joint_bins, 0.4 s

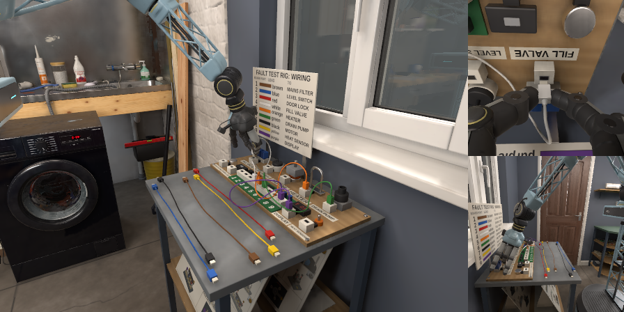R joints -37 65 -33 90 -102 -24 44, 866 199 76, 37 6 -93, -3 100 5, 9, tips 0 -19 175, 30 96 176, 0 13 177, -30 95 176. Torso joints 649. Base. Camera 354 -707 447, 40 84 -36, 90 -44 -2

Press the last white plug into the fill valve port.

130 131 131 126 131 130 125 0 128 128 128 128 128 128 128 128 128 128 128 128 128 128 128 128
